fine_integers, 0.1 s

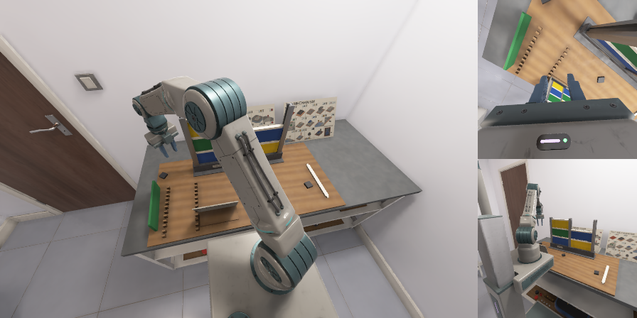R 530 334 347, -1 -1 -100, 65 -76 0, 36. Base. Head -11 49. Camera 0 135 855, 64 -13 -76, -20 -98 0
53045,33375,34736,29415,10825,-253,3593,0,0,0,-1992,8588

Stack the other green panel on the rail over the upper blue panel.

50886,37811,32019,30108,8749,-263,3593,-6,-1,1,-1967,8589
